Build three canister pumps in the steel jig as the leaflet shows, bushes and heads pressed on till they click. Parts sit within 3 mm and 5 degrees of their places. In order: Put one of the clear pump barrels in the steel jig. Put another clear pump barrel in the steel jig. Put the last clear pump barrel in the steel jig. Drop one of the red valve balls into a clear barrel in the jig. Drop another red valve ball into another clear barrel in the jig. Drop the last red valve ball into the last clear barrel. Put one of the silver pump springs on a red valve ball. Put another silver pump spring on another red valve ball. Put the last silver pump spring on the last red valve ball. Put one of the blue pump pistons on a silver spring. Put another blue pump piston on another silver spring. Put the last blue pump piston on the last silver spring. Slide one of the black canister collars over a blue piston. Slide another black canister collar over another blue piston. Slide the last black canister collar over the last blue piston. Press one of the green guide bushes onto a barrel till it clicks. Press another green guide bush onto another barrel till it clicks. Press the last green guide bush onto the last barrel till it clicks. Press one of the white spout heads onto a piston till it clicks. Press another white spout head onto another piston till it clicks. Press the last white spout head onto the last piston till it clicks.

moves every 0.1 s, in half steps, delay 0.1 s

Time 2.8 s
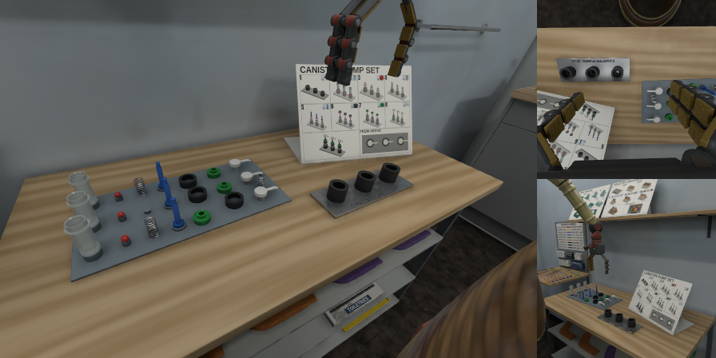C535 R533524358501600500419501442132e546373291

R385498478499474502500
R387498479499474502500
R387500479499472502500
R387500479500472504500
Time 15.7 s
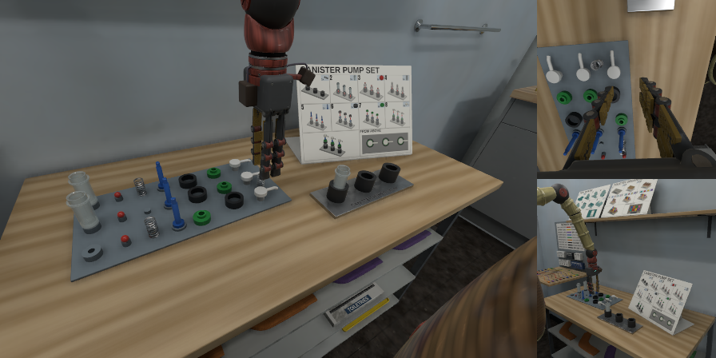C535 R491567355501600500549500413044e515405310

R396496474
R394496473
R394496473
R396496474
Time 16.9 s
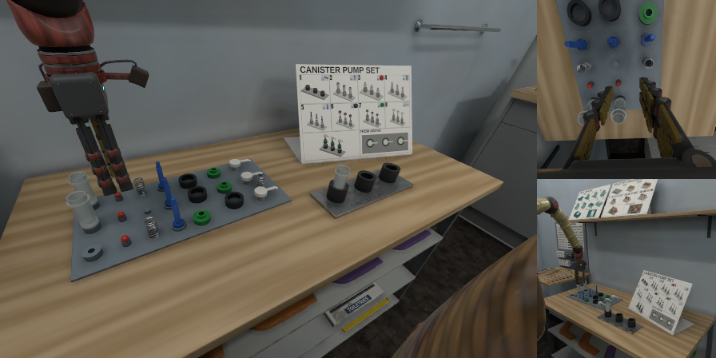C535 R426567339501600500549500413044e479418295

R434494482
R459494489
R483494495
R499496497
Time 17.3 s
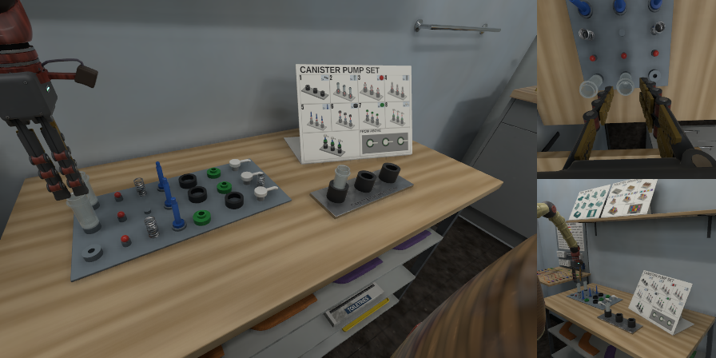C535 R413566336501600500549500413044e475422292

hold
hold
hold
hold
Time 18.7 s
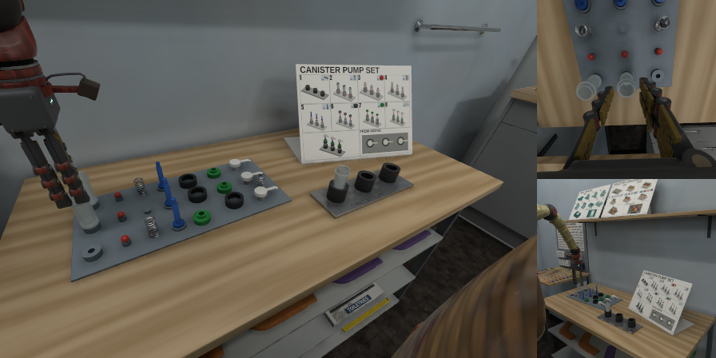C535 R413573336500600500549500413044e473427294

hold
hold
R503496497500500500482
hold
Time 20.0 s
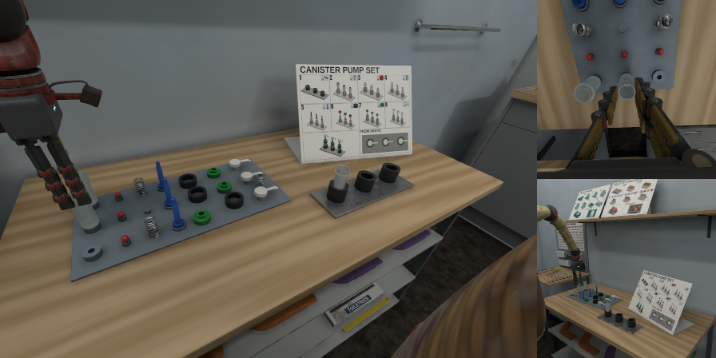C535 R413572336500600500549500413028e473426294

R509440500
R517422501
R542414509
R567420516
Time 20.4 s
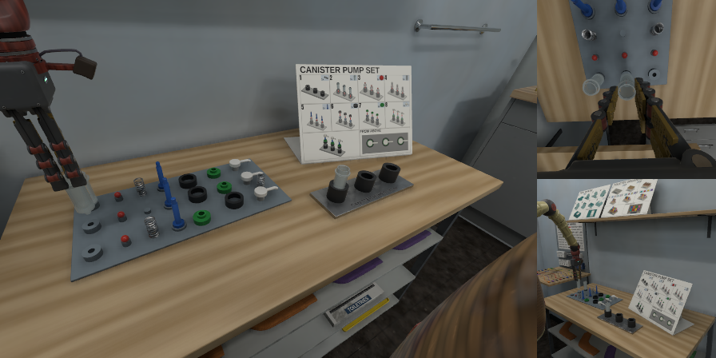C535 R417559337500600501549501413028e478414292

R592444525
R605468529
R614488530
R614492530
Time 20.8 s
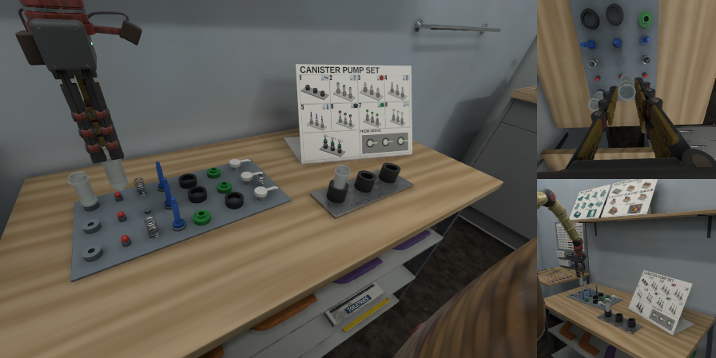C535 R437551343499600500549501413028e491403295

R614494530
R614492530
R613492530
R613492530
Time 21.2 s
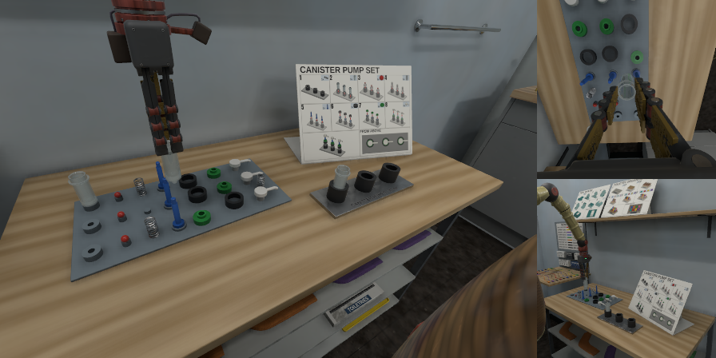C535 R460550350499600500549500413028e503398299

R613494530
R613494530
R614494530
R615494531
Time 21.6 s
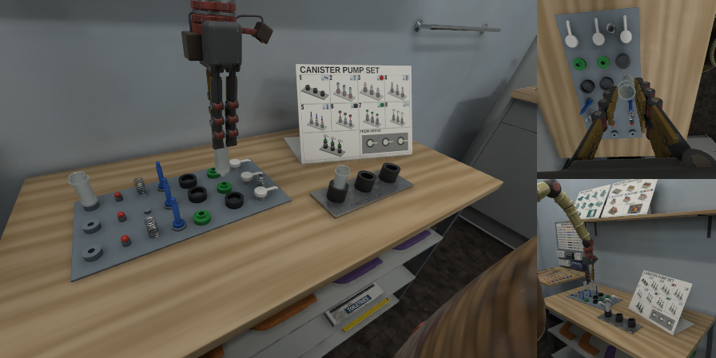C535 R487550358499600500549500413028e516394304

R613492532
R614492530
R613492530
R613494530
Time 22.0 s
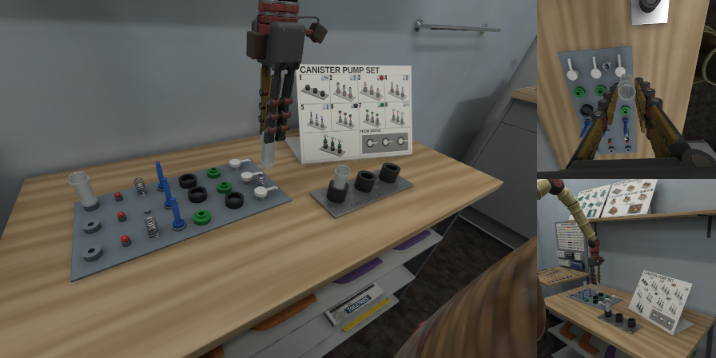C535 R507549364499600500549500413028e529392308

R615494531
R615494531
R614494530
R613492530
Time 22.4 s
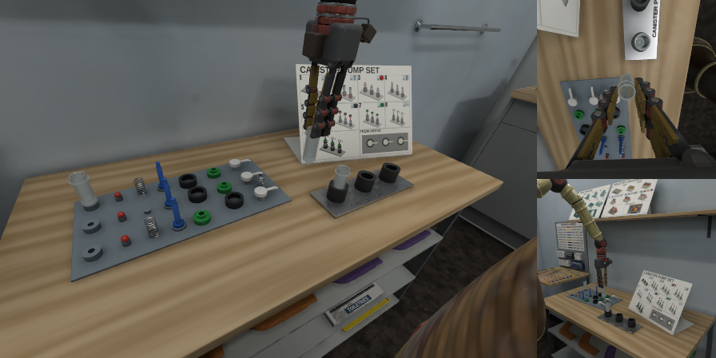C535 R531548370499600500549500413028e542392311

R613492530
R613494532
R611498531
R607504529
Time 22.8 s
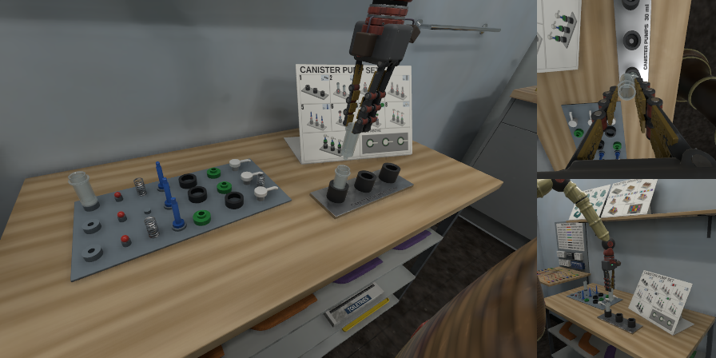C535 R554548377499600500549500413028e556394314

R590528524
R564550517
R533554510
R509540504
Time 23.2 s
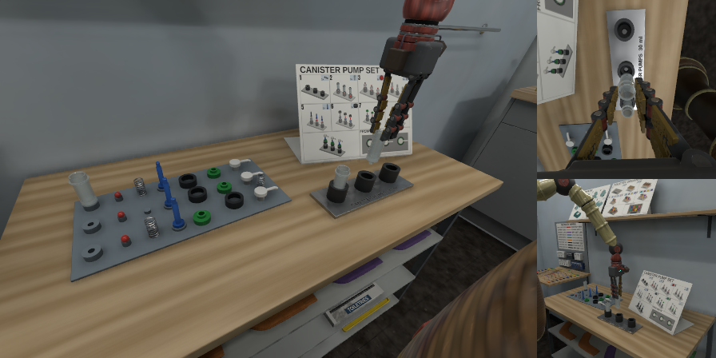C535 R569558382499600500549500413028e564402320

R498520499
hold
hold
hold
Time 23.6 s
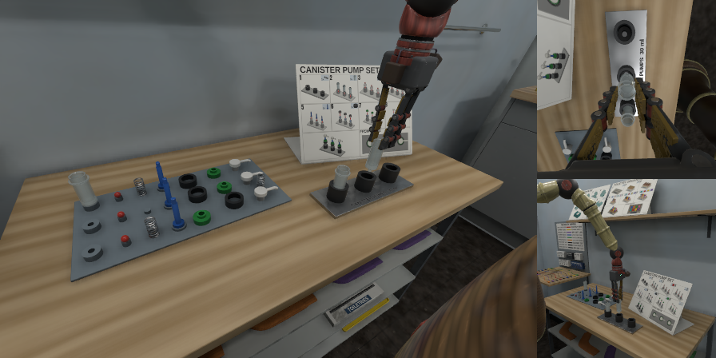C535 R569559382500600500549500413028e564403321

hold
hold
R496496498
R495496498
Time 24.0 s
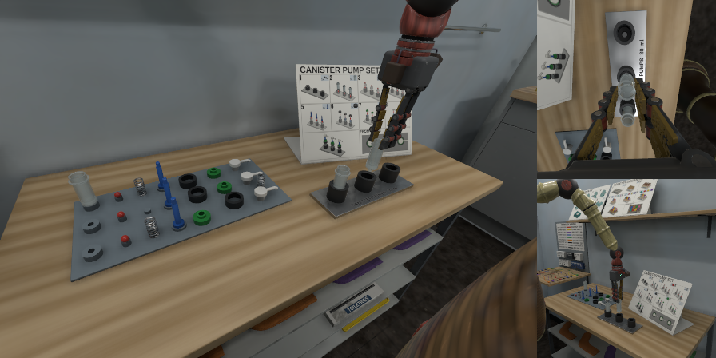C535 R569560382500600500549500413028e564404321

hold
hold
hold
R499506497
R497518497
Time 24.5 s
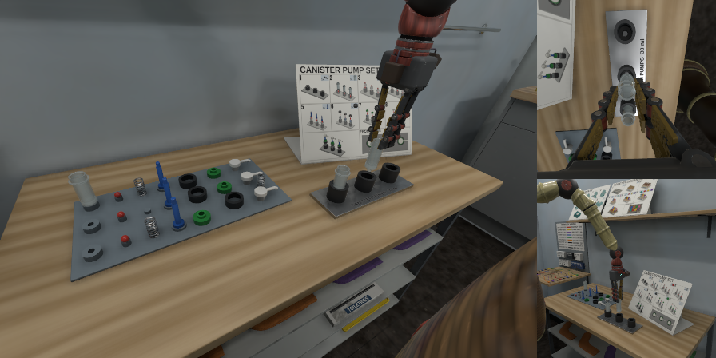C535 R569560382500600500549500413028e564404322

R497528497
R496532498
R499534497
R499532497
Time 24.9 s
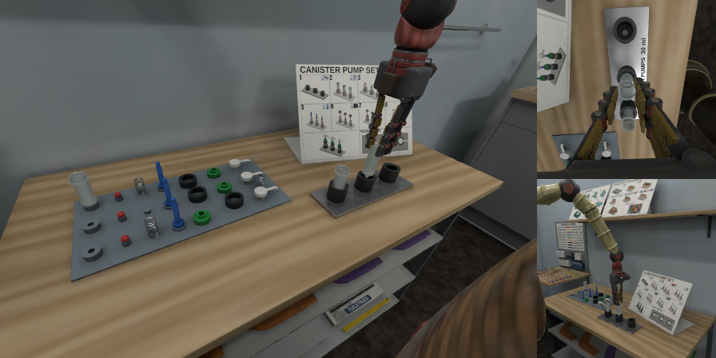C535 R568566382500600500549500413028e564409325

R499526497
R499520497500500500515
hold
hold
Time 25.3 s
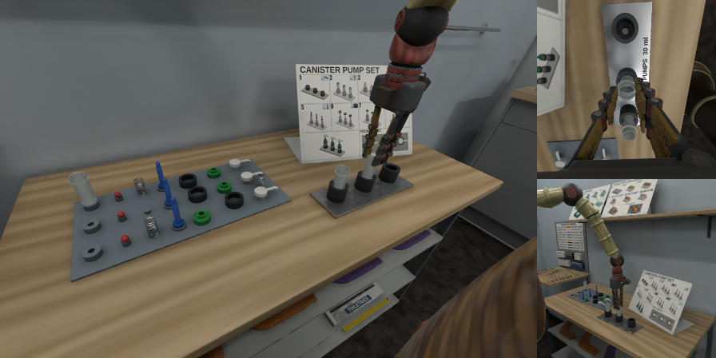C535 R568572382500600500549500413028e564413327

R499496497
hold
hold
hold
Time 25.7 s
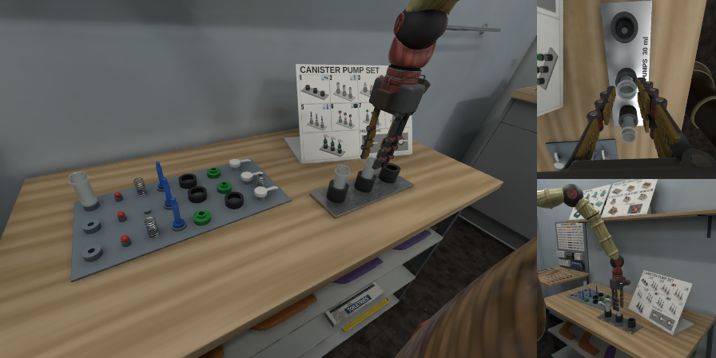C535 R568572382500600500549500413044e564413327

hold
Re499498513
hold
hold
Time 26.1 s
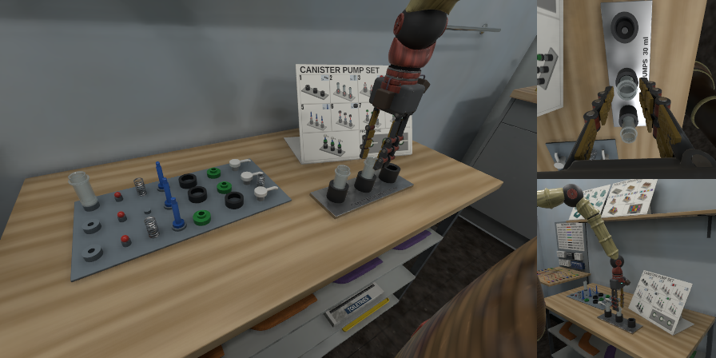C535 R568572382500600500549500413044e564413327

hold
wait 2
R498496495
hold
hold
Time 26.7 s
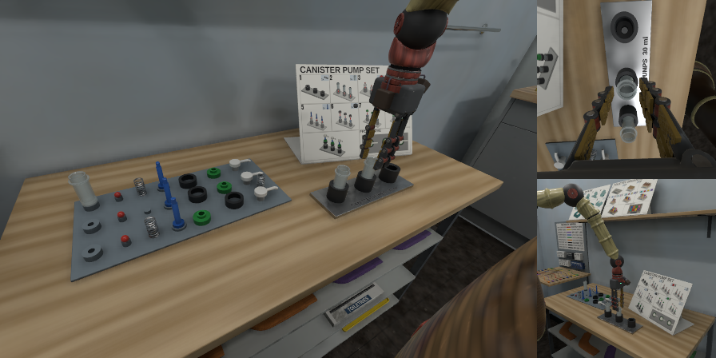C535 R568572382500600500549500413044e564413327

hold
R499480497
R495464496
R476454494
R453456488
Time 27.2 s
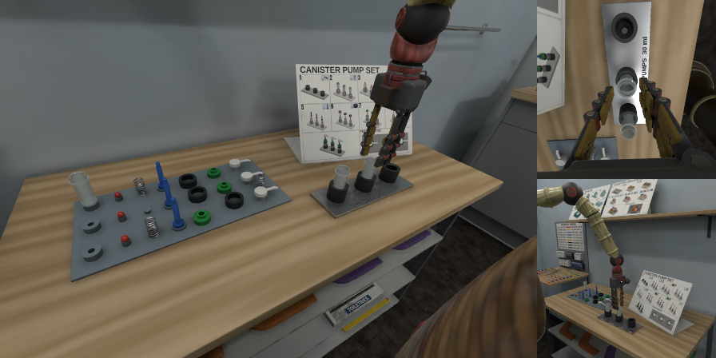C535 R567567381500600500549500413044e563408325

R421472485
R397490481
R384500480500500500500
R384498480
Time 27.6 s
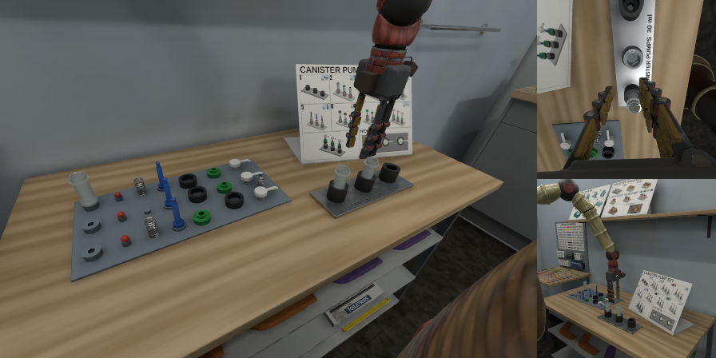C535 R550564378500600500549500413044e550405322

R386498476
R386498476
R387498479
R387500479
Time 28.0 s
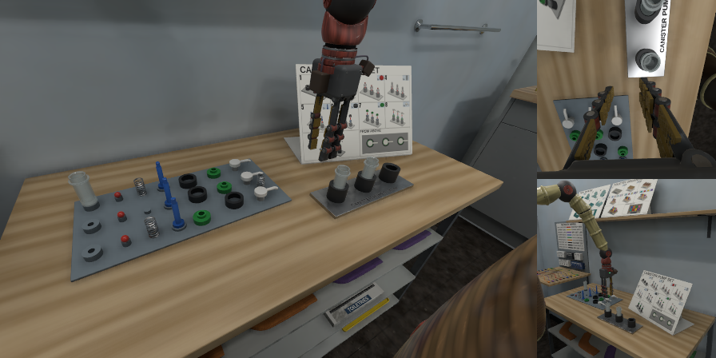C535 R523564373501600500549500413044e536405320

R387500479
R387500479
R387498479
R387498479
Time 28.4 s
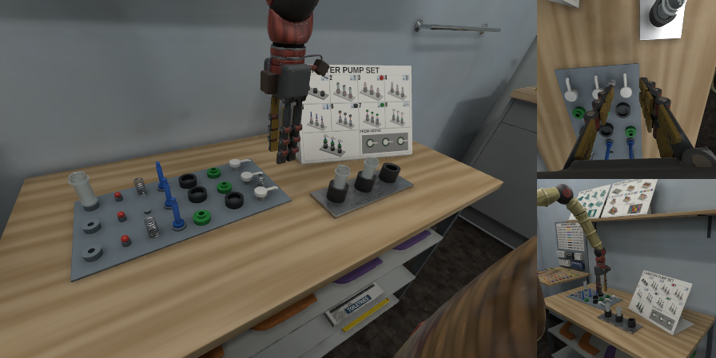C535 R499565369501600500549500413044e521406316

R386498481
R389498480
R389498480
R389498480
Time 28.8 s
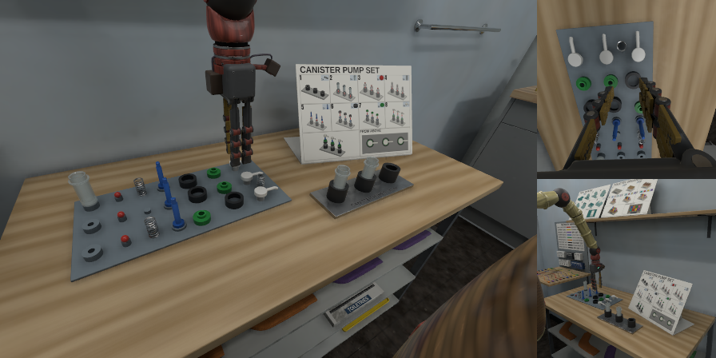C535 R478565365501600500549500413044e507410312

R389498480
R389498480
R389498480
R389498480
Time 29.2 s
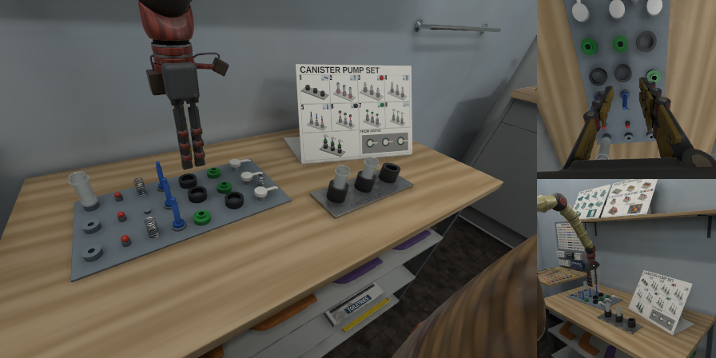C535 R451566360501600500549499413044e494415308

R389496480
R390498478
R389498480
R389498480
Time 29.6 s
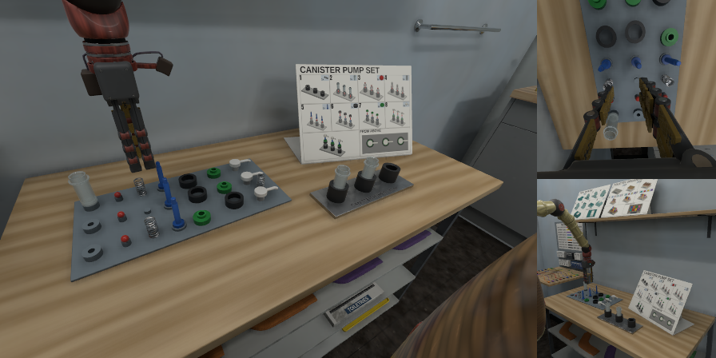C535 R429566356501600500549499413044e482423304

R392498481
R403498482
R428496486
R455496489
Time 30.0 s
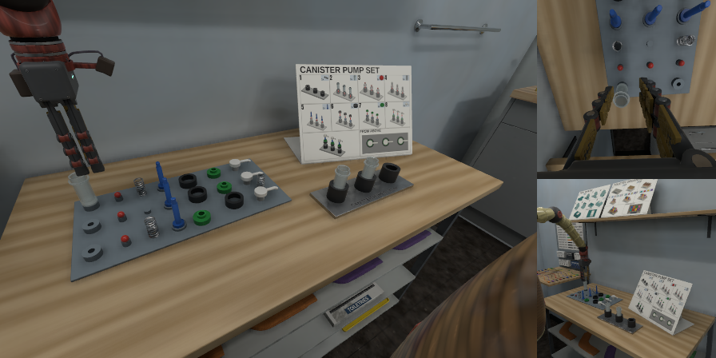C535 R407567352501600500549499413043e473433300

R482494496
R499496497
hold
hold
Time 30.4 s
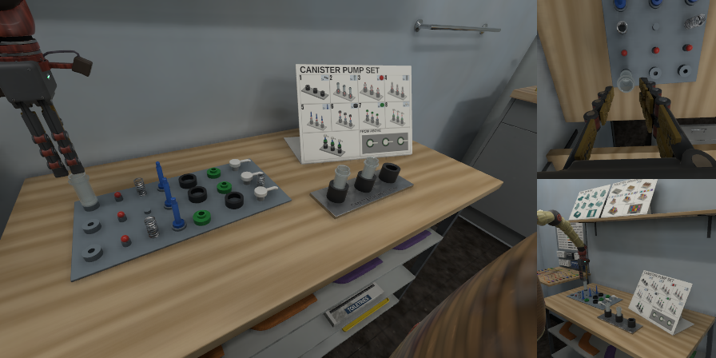C535 R403566352500600500549500413044e472434299

hold
hold
R505496498
hold
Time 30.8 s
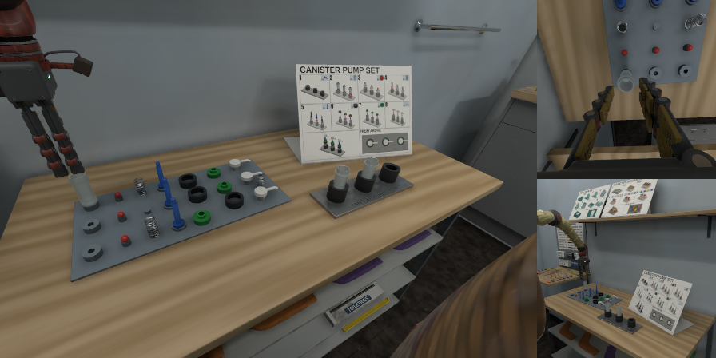C535 R403567352500600500549500413043e472434299

hold
R504496500
hold
hold
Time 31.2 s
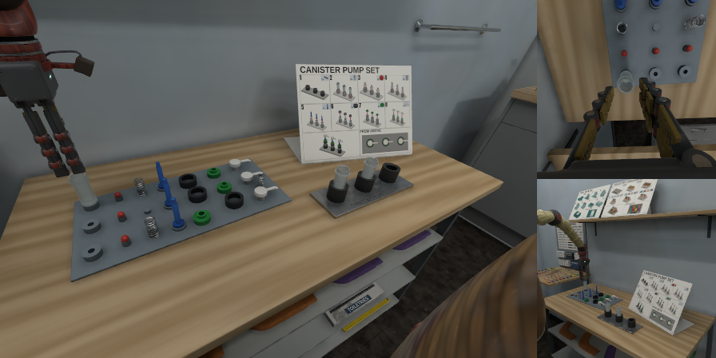C535 R403567352500600500549500413044e472434300

R503510499
R503524499
R503532499
R500528500
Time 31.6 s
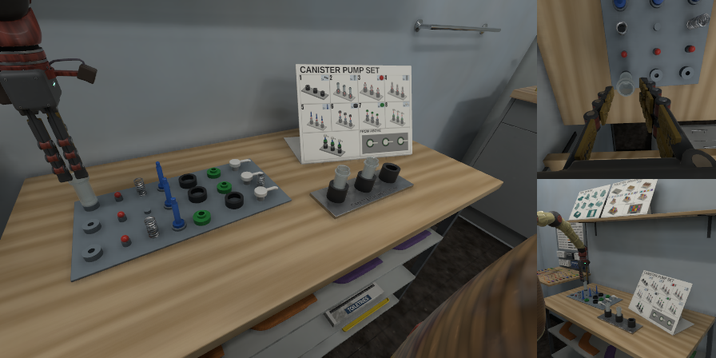C535 R403571352500600500549500413044e471438300

R503516499
hold
hold
R503494497502500501482
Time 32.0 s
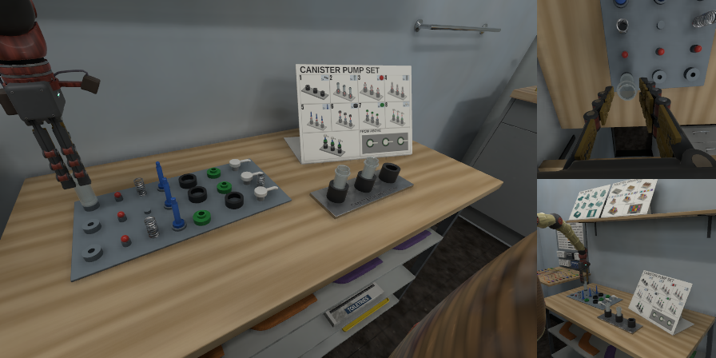C535 R403574352500600500549500413043e471440301

hold
R503496497500500500500
hold
R503496499
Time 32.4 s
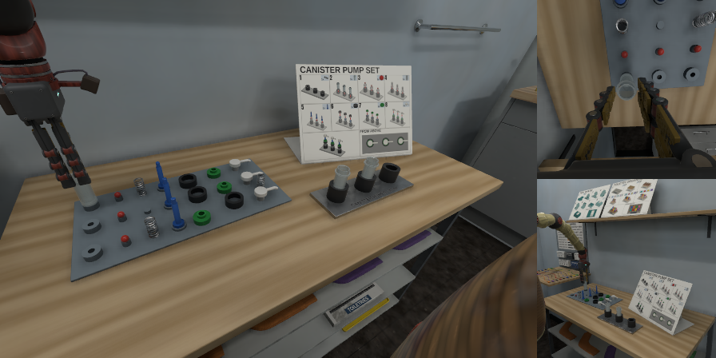C535 R403574352500600500549500413031e471440300

hold
R503494499
R503482497
R503466497
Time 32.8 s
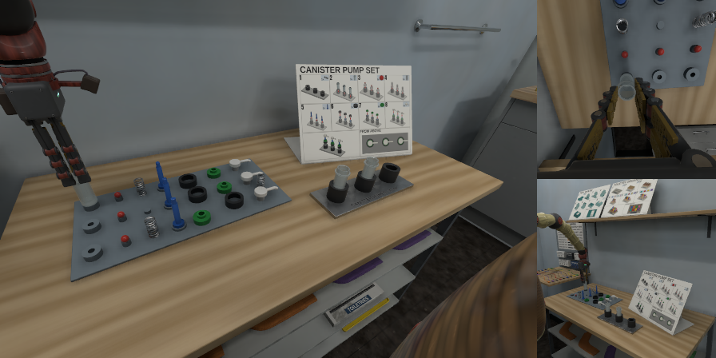C535 R403572352500600500549500413028e471439300

R507444499
R514426502
R539416506
R563418510
